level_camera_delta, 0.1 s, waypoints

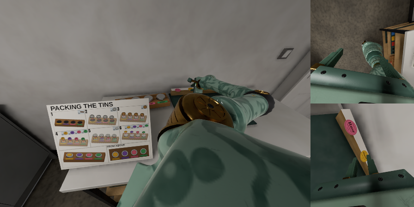R 297 425 725, -10 64 76, 10 -76 65, 26. L -393 209 -271, 0 100 0, 34 0 94, 110. Base. Head -70 39. Camera 538, 0 63 78, 100 0 0

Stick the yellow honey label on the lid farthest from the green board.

R530498506509489486500 L499500500 B500500500 E501500
